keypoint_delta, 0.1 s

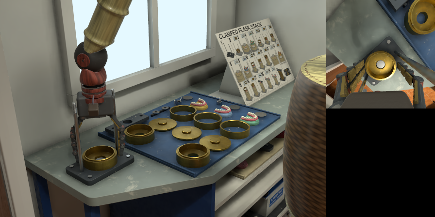R -191 523 947, -1 100 0, 99 1 17, 103. Base. Camera 568, -1 38 92, 100 3 0

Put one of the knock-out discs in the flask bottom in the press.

R500472500 B500500500
